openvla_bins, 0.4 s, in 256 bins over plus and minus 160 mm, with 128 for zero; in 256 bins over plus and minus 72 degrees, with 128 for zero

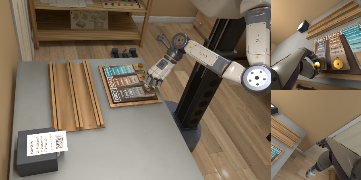R -109 -470 1042, -17 73 67, -94 8 -33, 96, tips 15 -12 123, 21 106 124, 4 106 125, -13 107 122, -28 104 102. L 71 -18 1063, -17 73 66, 73 -36 58, 21, tips 16 -28 125, 23 -64 125, 6 -65 126, -10 -40 66, -21 -39 60. Camera 731, 17 -73 -67

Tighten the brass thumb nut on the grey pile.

128 128 128 128 128 128 255 128 128 128 128 128 128 128 128 128 128 128 128 128 128 128 129 128 128 127 136 136 14 128 124 127 128 129 128 128 129 127 128 128 128 128 128 127
